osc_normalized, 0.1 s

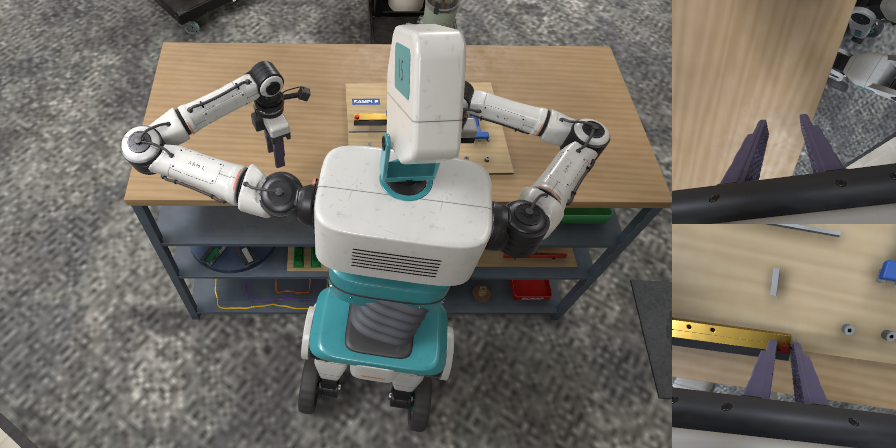R 397 -108 36, 0 0 -100, 18 -98 0, 21. L 304 324 109, -1 0 -100, -83 -55 1, 45. Base. Camera -572 52 1206, 53 7 -84, 15 -99 2

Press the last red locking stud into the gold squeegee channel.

[0.000, 0.000, 0.004, 0.000, 0.000, 0.000, 0.59, 0.000, 0.000, 0.000, 0.000, 0.000, 0.000, 0.29, 0.000, 0.000, 0.000]
